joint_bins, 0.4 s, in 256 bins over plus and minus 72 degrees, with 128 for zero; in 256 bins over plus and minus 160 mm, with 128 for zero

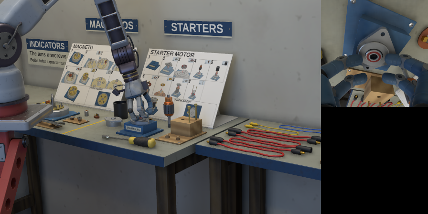R joints 32 51 108 -47 20 20, 626 -351 57, -3 -28 -96, 99 -15 1, 34, tips 18 -26 130, 18 24 130, -18 20 129, -18 -21 130. Torso joints 555. Base. Camera -1269 -725 573, 96 16 -24, 15 -99 -4

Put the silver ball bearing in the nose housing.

128 126 129 131 129 124 99 128 124 129 128 134 127 128 134 128 128 122 128 128 128 128 128
